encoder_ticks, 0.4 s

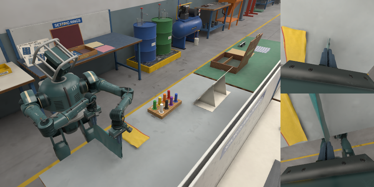R joints 90 -4 -84 103 92 -98 98, 287 96 993, -1 -3 -100, 17 -99 3, 2. L joints 85 27 -75 77 83 -101 59, 543 143 994, 0 0 -100, 17 -99 0, 2. Torso joints 390. Base. Camera 1310 -244 1889, -68 49 -54, 60 80 -3
3070,2006,1098,3224,3100,937,3159,2,3017,2356,1190,2927,2991,897,2719,2,390,0,0,2048

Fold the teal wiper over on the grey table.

3070,2005,1098,3224,3100,937,3160,1,3017,2356,1190,2927,2991,898,2718,0,390,0,0,2048
